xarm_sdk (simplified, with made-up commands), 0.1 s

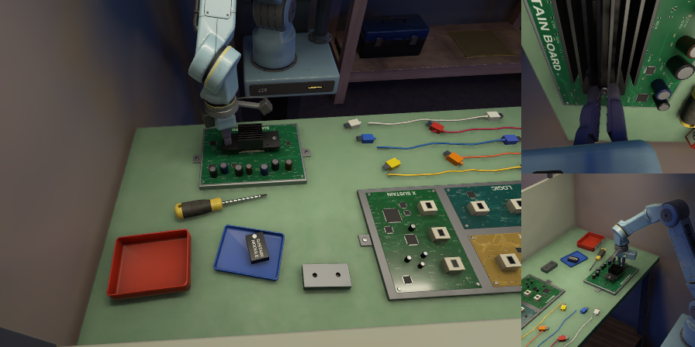R 550 -146 53, 0 0 -100, 97 26 0, 9. Camera 1055 -79 570, -61 1 -79, 5 100 -3
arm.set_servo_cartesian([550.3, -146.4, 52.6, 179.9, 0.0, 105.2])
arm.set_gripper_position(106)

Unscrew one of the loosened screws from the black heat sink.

arm.set_servo_cartesian([548.9, -145.1, 52.6, 179.9, 0.0, 134.1])
arm.set_gripper_position(0)
